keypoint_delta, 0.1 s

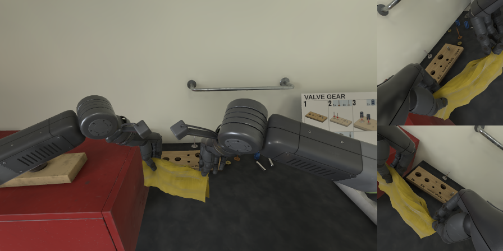R 37 330 349, -14 99 -1, -6 0 100, 0, tips 18 41 123, 23 54 127, 7 51 126, -13 47 121, -28 49 109. L -103 343 390, 12 99 -7, -48 0 -88, 0, tips 14 -38 125, 20 -50 125, 2 -47 125, -12 -47 122, -28 -75 109. Base. Head 9 20. Camera 503, -1 48 88, 100 2 0

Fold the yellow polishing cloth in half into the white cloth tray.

R501500500500500500500500500t504538477i494468483m497488493r500500500l500500500 L499500501498499496502499504t504470486i500517493m502508495l500504500 B500500500
